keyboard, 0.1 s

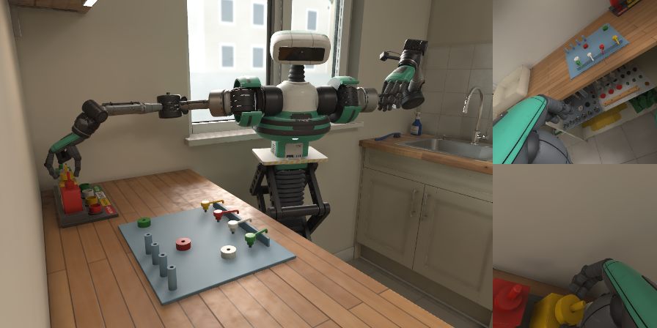R -578 307 1022, 0 100 0, -97 0 -23, 42, tips 14 18 124, 24 76 126, 6 76 125, -10 43 56, -22 41 51. L 491 100 1145, 0 100 0, 75 0 66, 96, tips 15 12 123, 21 -106 124, 4 -106 125, -13 -107 122, -28 -104 102. Base. Camera 438, 0 26 97, 100 0 0

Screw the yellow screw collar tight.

R> r1 q11 ring 0 -1 2 little 0 -1 2
